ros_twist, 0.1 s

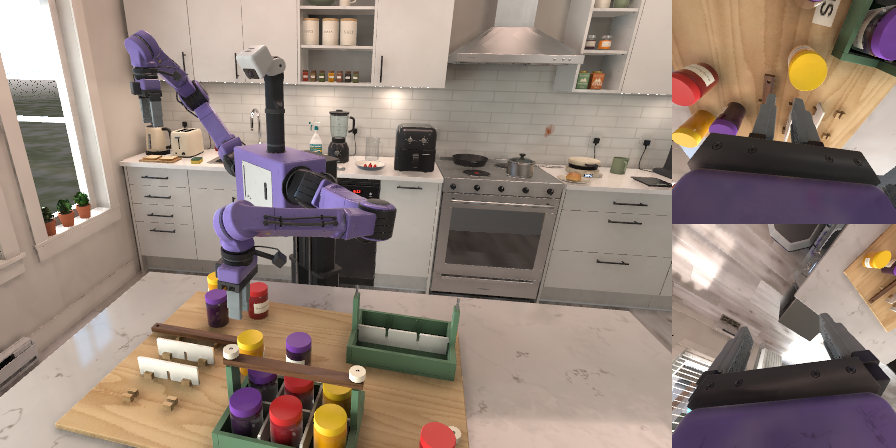R 386 -174 1402, 0 0 -100, 0 100 0, 94. L 433 459 1065, 3 -5 -100, 79 62 -1, 24. Base. Camera 753 1171 1564, -60 -72 -36, -77 63 2

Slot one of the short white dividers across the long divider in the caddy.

right_twist: {linear: {x: 0.000, y: 0.000, z: 0.000}, angular: {x: 0.00, y: 0.00, z: 0.00}}
right_gripper: {position: 0.094}
left_twist: {linear: {x: 0.191, y: -0.119, z: -0.058}, angular: {x: 0.16, y: 0.11, z: 0.00}}
left_gripper: {position: 0.024}
cmd_vel: {linear: {x: 0.000, y: 0.000}, angular: {z: 0.00}}
